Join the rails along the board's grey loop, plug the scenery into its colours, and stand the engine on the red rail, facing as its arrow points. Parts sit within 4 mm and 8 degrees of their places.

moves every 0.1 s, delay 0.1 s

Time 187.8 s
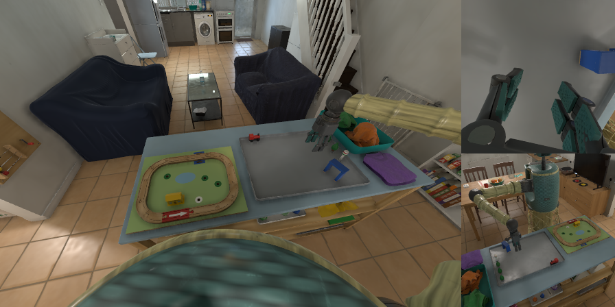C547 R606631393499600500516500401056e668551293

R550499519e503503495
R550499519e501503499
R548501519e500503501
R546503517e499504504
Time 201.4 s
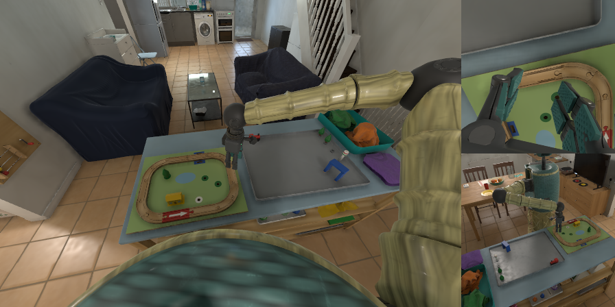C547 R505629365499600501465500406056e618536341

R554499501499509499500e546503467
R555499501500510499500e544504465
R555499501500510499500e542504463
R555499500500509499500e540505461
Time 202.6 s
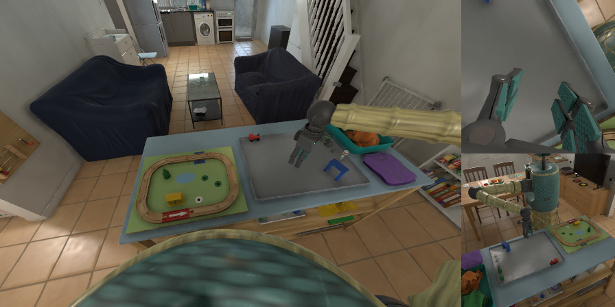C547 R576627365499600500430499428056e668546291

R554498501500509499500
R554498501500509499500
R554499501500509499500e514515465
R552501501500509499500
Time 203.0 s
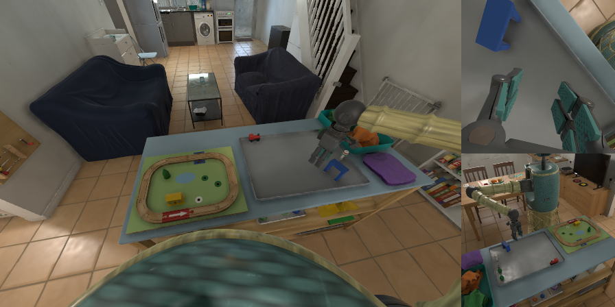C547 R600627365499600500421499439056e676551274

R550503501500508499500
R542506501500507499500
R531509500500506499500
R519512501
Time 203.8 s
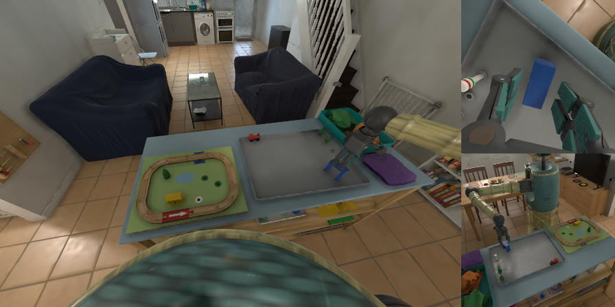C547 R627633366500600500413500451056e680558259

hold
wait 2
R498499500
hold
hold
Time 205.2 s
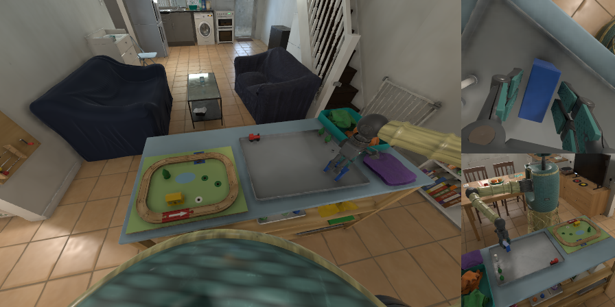C547 R626641366500600499413499451056e680559262

hold
hold
hold
R499500499500500500460
R499500499500500500460
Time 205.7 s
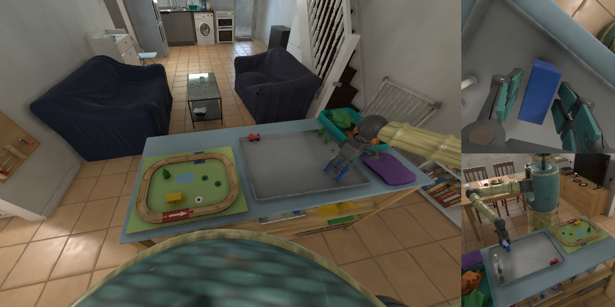C547 R627642366500600499413499451056e680560261

R499499500500500500460
R499499500500500500460
hold
hold
hold
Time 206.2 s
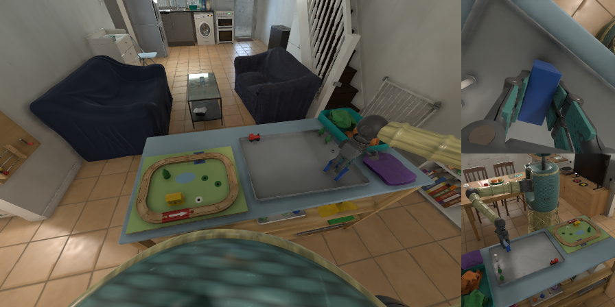C547 R626642366500600499413499451034e680560261

hold
R499487500
R495476501
R480472503500501500500
R462477506500502500500
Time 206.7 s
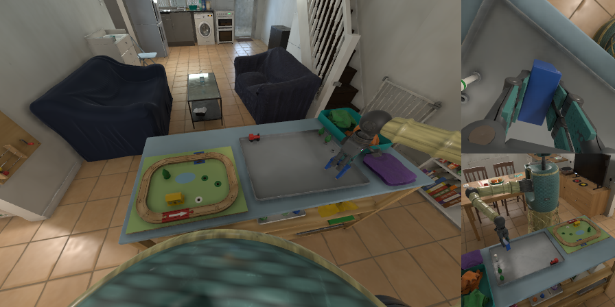C547 R625635366499600499412499452034e680559261

R450485509500503500500e489485533
R445492509500503500500e486486539
R445496509500503500500e484486541
R445498509500503501500e483486540
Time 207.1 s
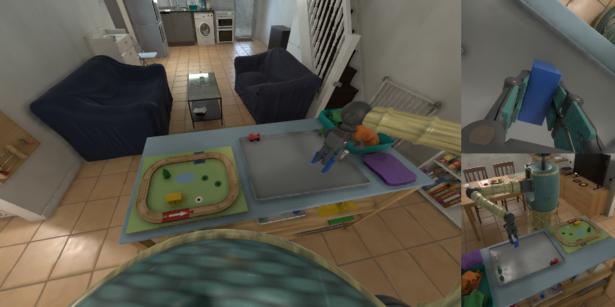C547 R604630370500600499411500455034e676553273

R443499509500503501500e480486542
R443498510500503501500e477486543
R443498509500503500500e475487543
R443498509501503501500e473489542
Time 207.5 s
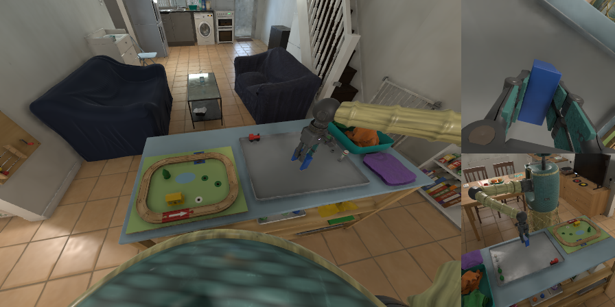C547 R583629373500600499409500459034e667546292

R444498509501503501500e471489541
R444498509500503501500e467489542
R443499509500502500500e465490542
R443498510500503500500e463493541
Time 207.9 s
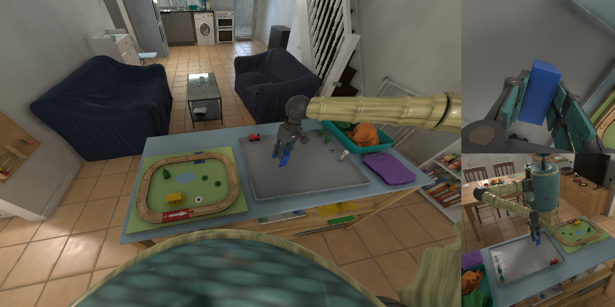C547 R556629378500600499407500464034e654541311

R444498510501503501500e461492538
R444499509501503501500e460493536
R444498509501503501500e458493534
R444498509500503501500e456496533
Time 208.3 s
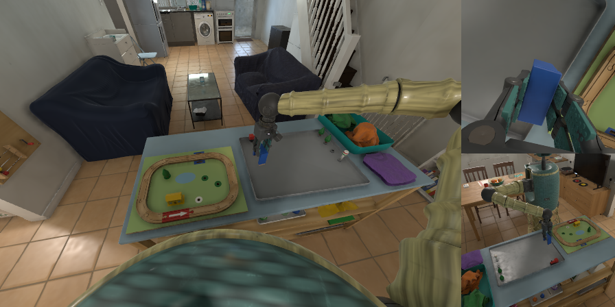C547 R531629382500600500405500468034e637538328

R445498509500503500500e456497531
R445498509500503500500e454498529
R444498509501503501500e454498526
R444498509501503501500e453499524
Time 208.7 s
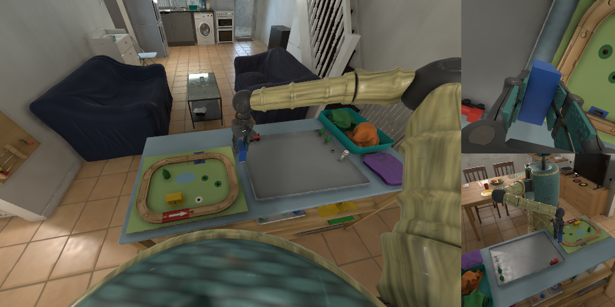C547 R511628385500600499404500472034e617536342

R444498509e452499522
R444499509500502500500e449501521
R445499509500503500500e450502518
R445499509501504501500e450503516
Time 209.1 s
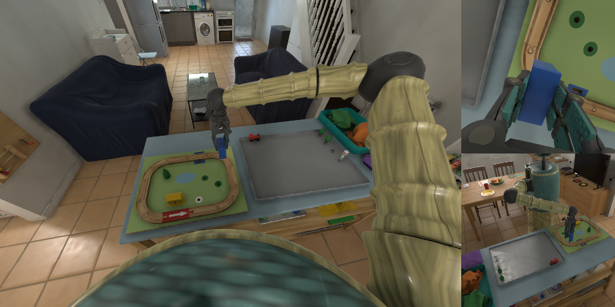C547 R483627390500600499403500476034e595536352

R446501509501503501500e451503513
R450504509501502501500e453505511
R459510507501502500500e461510509
R470514505501502500500e470512507
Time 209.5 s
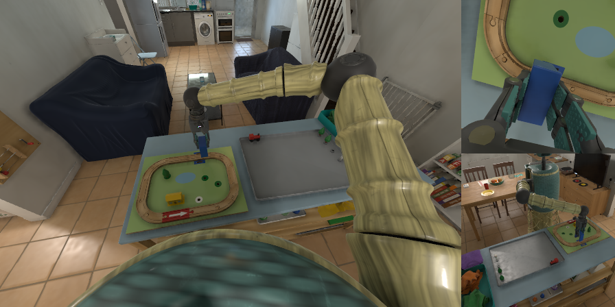C547 R461629394500600500402500480034e574537358

R484516503
R495514502
R500508501500500501500
R501503500
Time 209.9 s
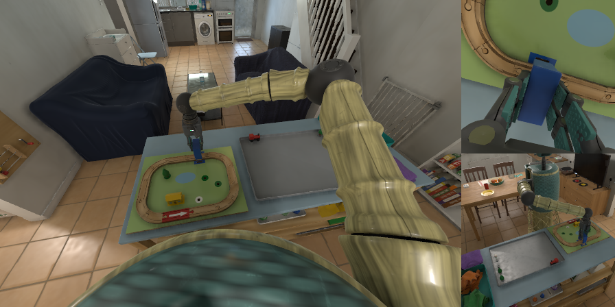C547 R455635395500600500402500481034e565541360

hold
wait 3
R501500500
hold
hold
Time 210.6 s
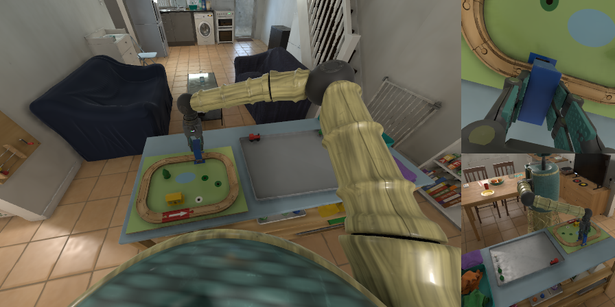C547 R455635395499600500402499481034e565542360

hold
R500505500
R500510499
R499510499
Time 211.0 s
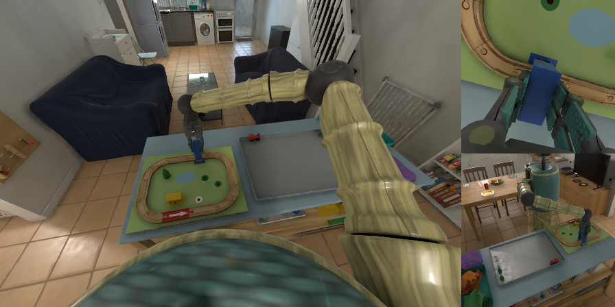C547 R455636395499600500402500481034e565542360

R499508500
R500507500e500508502
R500507500
R500505500
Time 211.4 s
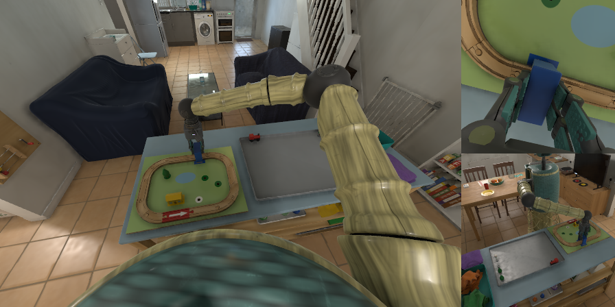C547 R455641395500600500402500481034e565545361

hold
hold
R500501500500499500521
hold
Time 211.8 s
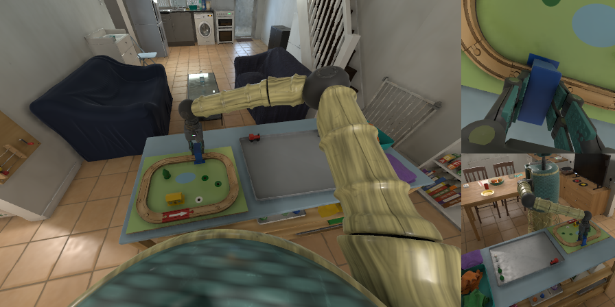C547 R455641395500600500402500481034e564546361

R500501500500500500500
hold
hold
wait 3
R500487499
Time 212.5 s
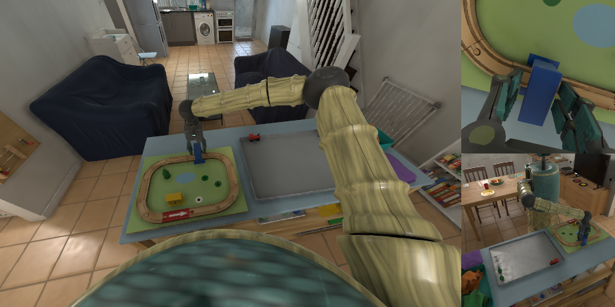C547 R455642395500600500402500481055e564546361

R502475499
R511467500e514484495
R524467500e526484493
R540477500500499500500e538487491
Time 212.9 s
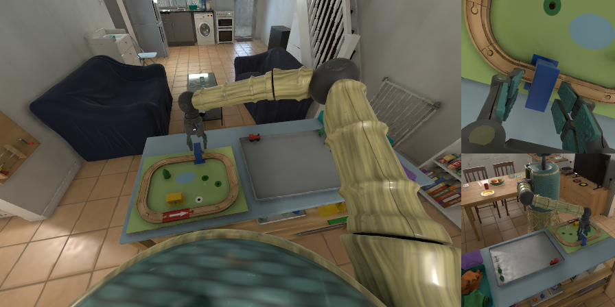C547 R458631395500600500402500481056e567541360

R551488499e546491489
R555497498499499500500e550495487
R557500499499499500500e551497485
R556501499e549499484
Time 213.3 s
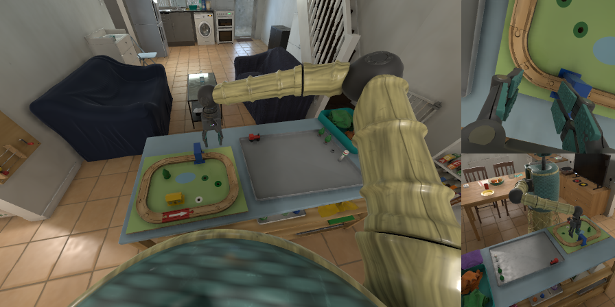C547 R480626394499600500402499479055e586536355

R556501499500499499500e548500482
R556501499500498499500e547501480
R555501499e545502479
R556500500e544502477
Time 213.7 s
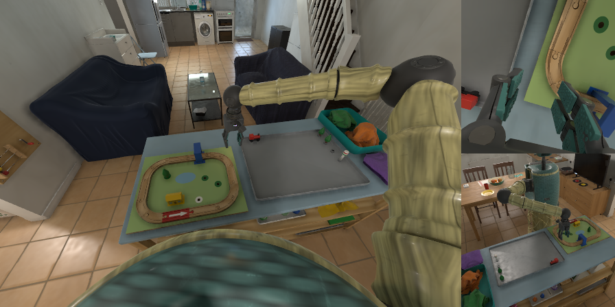C547 R501627394499600500403499477056e608536347

R556501499500499499500e542501475
R556501499e541504474
R556500499499499499500e541504472
R556501499e539504471
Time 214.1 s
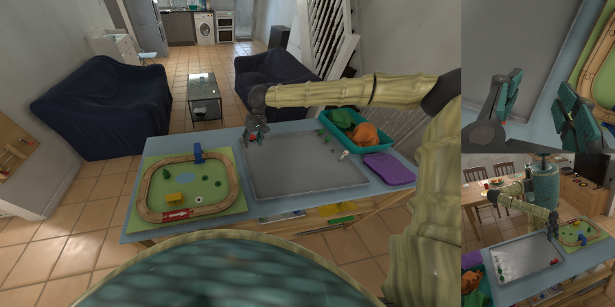C547 R528627393499600500403499476056e627537336

R555501499500499500500e537505470
R556501499e535506469
R556501499500499499500e533507469
R555501499500498499500e530506469
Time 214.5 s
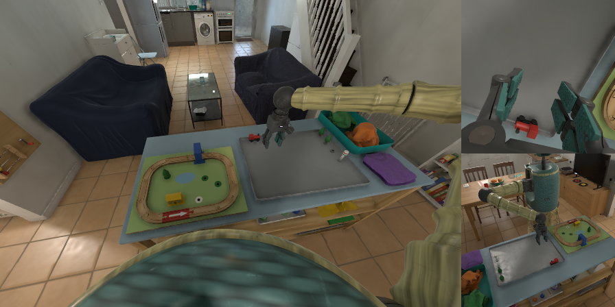C547 R553628393499600500403499475055e643540323

R555501499e529507468
R556500499500499499500e527507468
R556500499500499499500e526510468
R556501499e523509469
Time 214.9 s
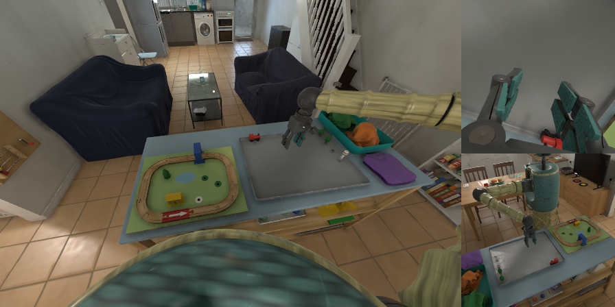C547 R577628392499600500404499472056e656543309

R556502499500499499500e521510470
R555500499
R555500499500499500500
R555500499500499500500e516509472
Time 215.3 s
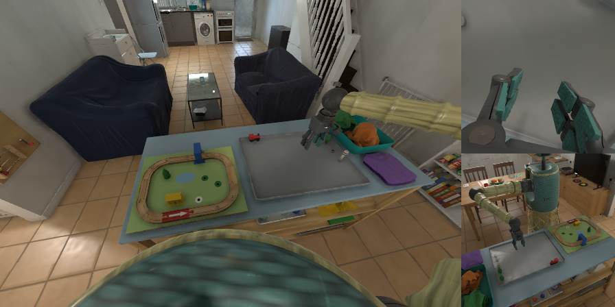C547 R601629392499600500404500471055e666547295

R555501498500499499500e514511475
R556501498500499499500e512510477
R555501499500499499500e510507479
R554502499500499499500e509507480
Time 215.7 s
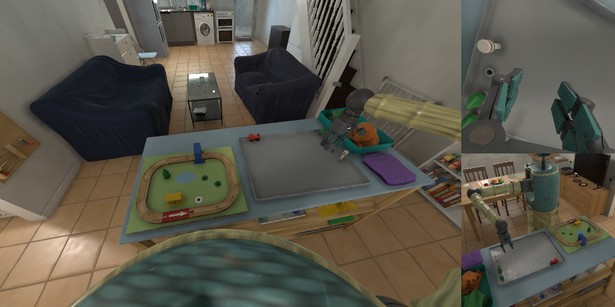C547 R622629391499600500405499470056e672551284

R550504499500499499500e507507484
R543508499500499499500e505507489
R533510500
R520511500
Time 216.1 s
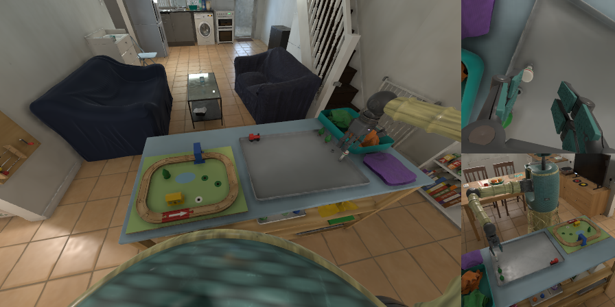C547 R644631391499600500405499468056e675554276

R510511500
R503507500
R500502500
hold
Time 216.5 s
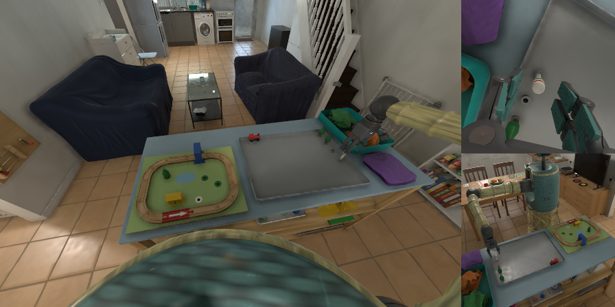C547 R650636391500600500405500468056e676556276

hold
hold
hold
R498499499
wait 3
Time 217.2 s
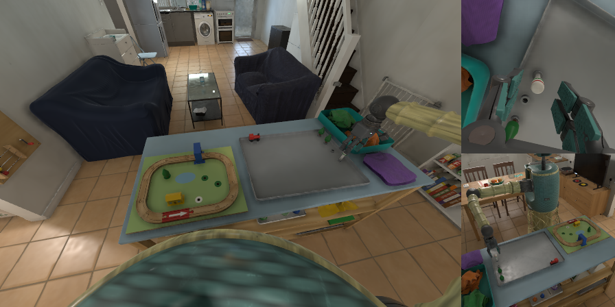C547 R650636391500600500405500468056e676556275

R499505501500499500500
R499511501
R499517501
R499520500
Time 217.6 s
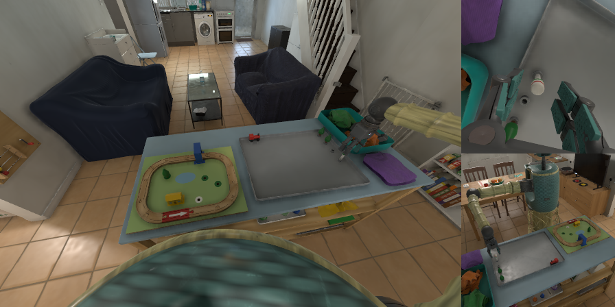C547 R650638391500600500406500467055e676556276

R499516500
R500508500
R499502500
hold
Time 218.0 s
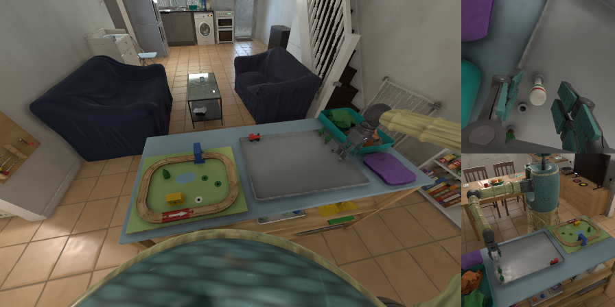C547 R650645391500600500406500467056e675557277

hold
hold
R500499500500500500460
R500499500500500500460
R499500500500500500460
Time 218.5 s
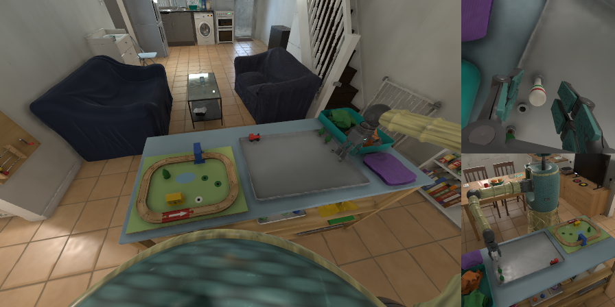C547 R650645391500600500406500467052e675557277

R499500499500500500468
hold
hold
hold
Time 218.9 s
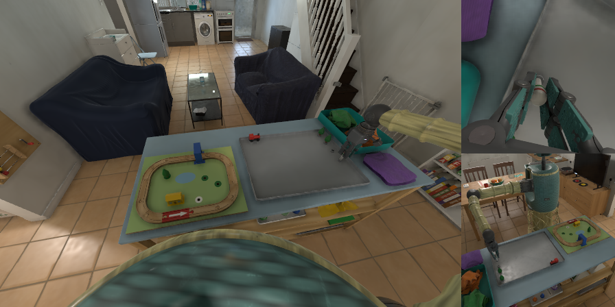C547 R650645391500600500406500467018e675557277

hold
R499488500e501500497
R496477499e501497496
R481473494e501496496
R465477489
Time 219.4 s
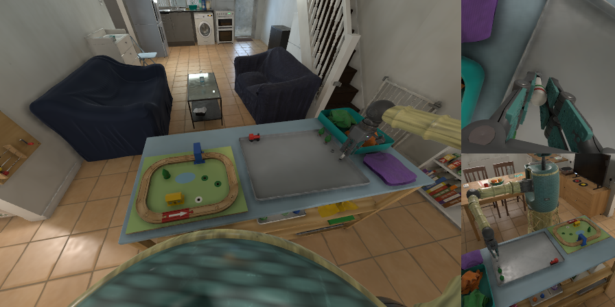C547 R649641391500600500406500467018e675557276

R454485486
R449492484
R446497483
R446499484e497497508
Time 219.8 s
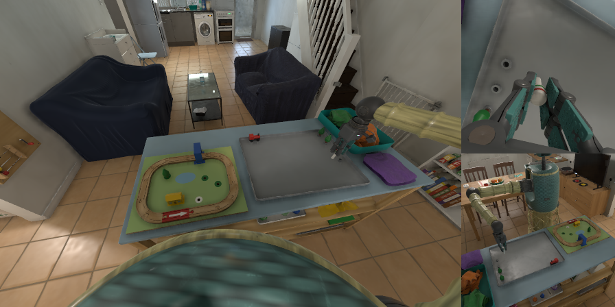C547 R629634384501600500406501467018e676554275

R446499484e496499511
R446500483
R446500483
R446499483
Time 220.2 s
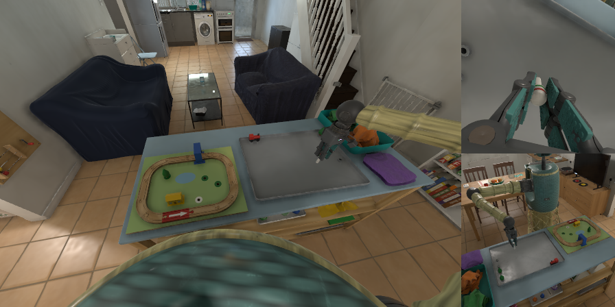C547 R606634377500600500406500467018e674553280

R446499483e490495521
R446499484
R447500484
R446499484e484491528
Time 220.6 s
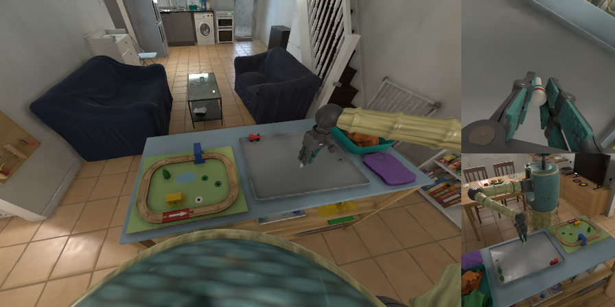C547 R583633370500600500406500467018e669549289

R446499483e481491530
R446500483e479491532
R446499484e477490533
R446499484e472491536
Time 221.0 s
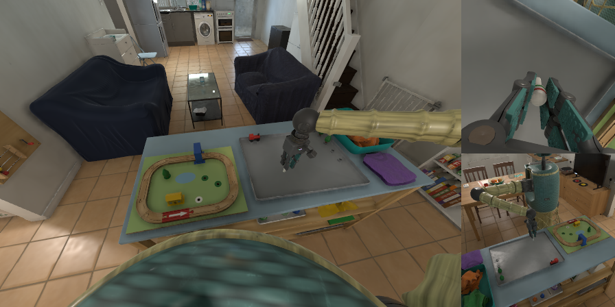C547 R560633363501600500405501467018e661545302

R446500483e470490536
R446500483e468492536
R447499484e466493536
R447499484e463493536
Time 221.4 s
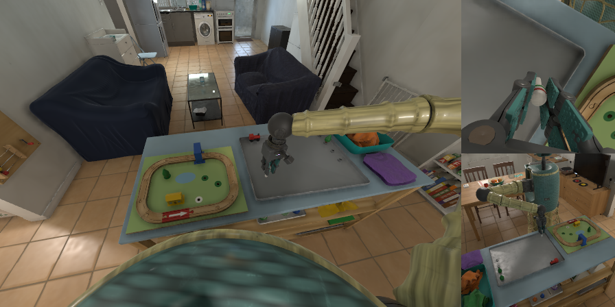C547 R537633356501600500405501467018e648540318

R446499483e458492536
R446499483499500501500e457492534
R447499483e456494532
R447499484e453495531
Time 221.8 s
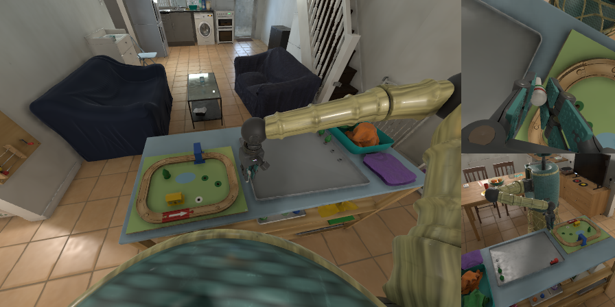C547 R515632348500600500405500467018e630537333

R446500484e449496530
R446500484e448498528
R447500483e447499525
R448499484e447497521
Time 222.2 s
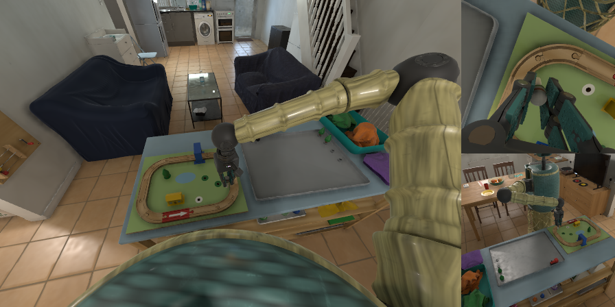C547 R492633341501600499405500467018e608535346

R449501484e447500519
R452503484e449502516
R459507487e456505513
R468510490e466507510
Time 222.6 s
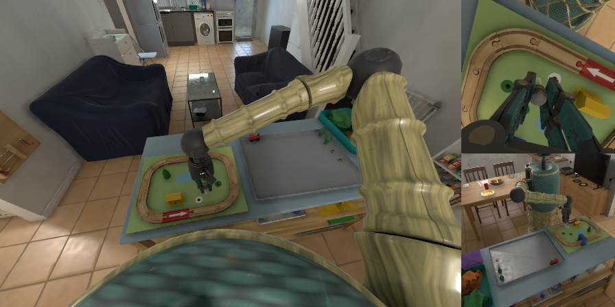C547 R473633335500600499405500467018e584534355

R480511494
R490511497
R497507499
hold
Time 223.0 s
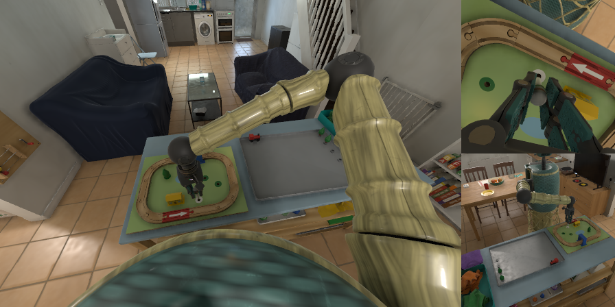C547 R463638332500600499405500467018e572537358

R500500500
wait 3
R501500500
hold
R500500501
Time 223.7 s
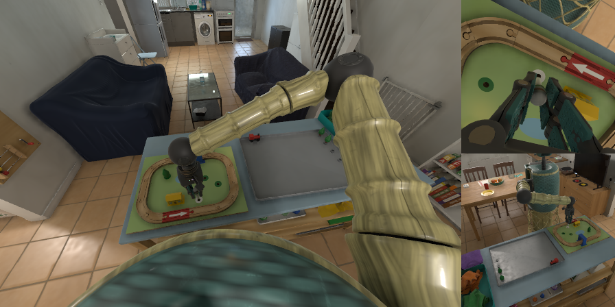C547 R463638332500600500405500467018e572537358

hold
R500500500
hold
R500503499
R499508499
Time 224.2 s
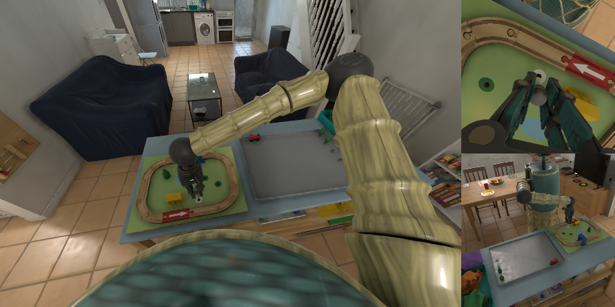C547 R463639333500600500405500467018e572537358

R499511499
R500510499e499507502
R501508499e501508502
R500508500
